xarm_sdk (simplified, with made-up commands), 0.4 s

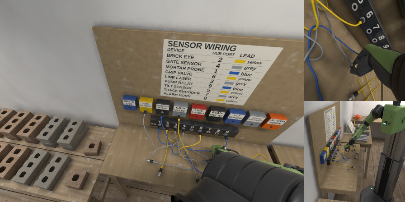R 171 -524 873, -29 -15 -94, 72 -69 -12, 2, tips 14 35 125, 16 60 127, 7 45 62, -10 43 56. Base. Head -34 46. Camera 119 -45 1675, 57 -39 -72, -56 -83 0
arm.set_servo_cartesian([170.5, -524.0, 872.6, -172.9, 17.9, 48.3])
arm.set_gripper_position(17)
arm.move_thumb(14.3, 35.5, 124.7)
arm.move_index(16.1, 60.3, 126.8)
arm.move_middle(6.8, 44.6, 62.4)
arm.move_ring(-9.8, 42.6, 56.1)
base.move(0.0, 0.0, 0.0)
head.move(-34.3, 45.8)

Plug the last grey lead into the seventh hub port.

arm.set_servo_cartesian([169.4, -524.2, 872.7, -172.9, 17.8, 48.3])
arm.set_gripper_position(0)
arm.move_thumb(16.7, 55.2, 117.7)
arm.move_index(18.9, 39.1, 118.8)
arm.move_middle(6.7, 44.1, 63.1)
arm.move_ring(-9.8, 42.6, 56.0)
base.move(-0.2, 0.0, 0.0)
